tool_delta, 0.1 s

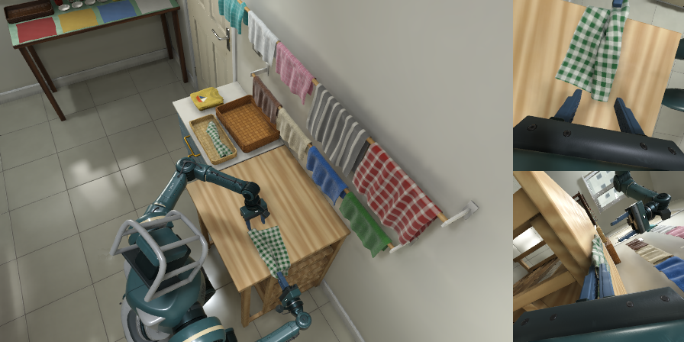R 150 1505 529, -44 0 90, 25 -96 12, 5. L 46 1416 730, 13 97 -22, -88 1 -47, 60. Base. Camera 1510, 3 81 59, 100 -3 0

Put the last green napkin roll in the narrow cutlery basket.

R500500500501500504499 B500500500
